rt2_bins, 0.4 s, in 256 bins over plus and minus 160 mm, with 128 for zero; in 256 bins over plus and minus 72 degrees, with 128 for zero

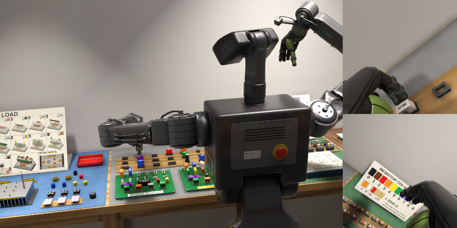R 424 -284 469, 0 0 -100, 100 0 0, 96, tips 15 -12 123, 21 106 124, 4 106 125, -13 107 122, -28 104 102. L 644 344 36, 4 0 -100, -100 0 -4, 18, tips 15 -31 124, 24 -63 126, 6 -63 125, -10 -40 66, -22 -39 59. Base. Camera -997 371 753, 94 -11 -31, -13 -99 -5

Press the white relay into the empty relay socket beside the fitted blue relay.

0 128 128 128 128 128 128 0 128 128 128 128 128 128 128 128 128 128 128 128 128 128 128 128 128 128 128 128 128 255 128 125 129 128 134 128 129 136 128 128 128 128 128 128 128 128 128 128
